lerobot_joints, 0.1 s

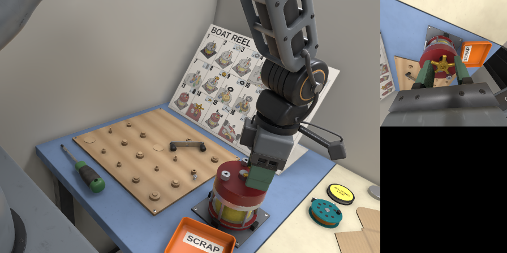R joints 19 35 107 0 39 -137, 483 -142 125, 0 0 -100, -88 -47 0, 45. Torso joints 519. Base. Camera 58 -277 455, 70 49 -52, 64 -75 15
{"j1.pos": 18.6, "j2.pos": 34.7, "j3.pos": 106.5, "j4.pos": 0.2, "j5.pos": 38.9, "j6.pos": -136.8, "grip.pos": 48, "t1.pos": 519.1, "forward.pos": 0.0, "left.pos": 0.0, "turn_left.pos": 0.0}

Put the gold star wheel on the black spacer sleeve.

{"j1.pos": 18.5, "j2.pos": 34.7, "j3.pos": 106.8, "j4.pos": 0.3, "j5.pos": 38.6, "j6.pos": -110.5, "grip.pos": 42, "t1.pos": 519.0, "forward.pos": 0.2, "left.pos": 0.0, "turn_left.pos": 0.0}
